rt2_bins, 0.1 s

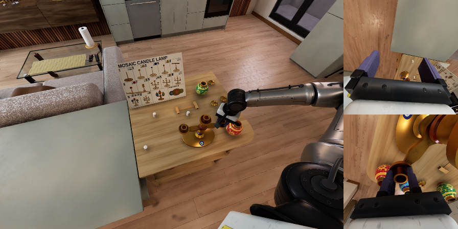R 288 -474 159, 0 0 -100, 96 27 0, 31. L 420 310 445, 0 0 -100, 93 -36 0, 94. Base. Camera 212 -46 754, 40 -36 -84, -66 -75 0

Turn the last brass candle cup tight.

0 128 128 128 128 128 107 255 128 128 128 128 128 128 0 128 128 128
